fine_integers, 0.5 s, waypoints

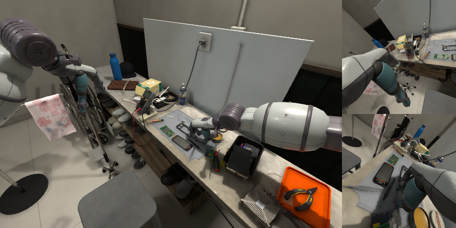R 808 -85 4, 4 4 -100, 70 71 5, 4, tips 24 40 133, 27 76 135, 9 54 93. L 726 346 275, 0 0 -100, -100 0 0, 119, tips 22 14 152, 30 -130 154, 6 -130 154. Camera 261 7 575, 79 7 -60, 8 -100 0
80769,-8455,364,11824,28848,751,423,2432,4036,13293,2671,7564,13485,861,5436,9311,72590,34574,27509,22211,-22216,3,11900,2154,1354,15194,2989,-12960,15360,580,-13011,15448

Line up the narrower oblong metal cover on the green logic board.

80841,-8418,-272,11814,28851,732,414,2428,3960,13298,2663,7579,13493,823,5435,9303,72591,34616,27481,22216,-22207,-1,11900,2154,1354,15194,2989,-12959,15360,580,-13011,15448
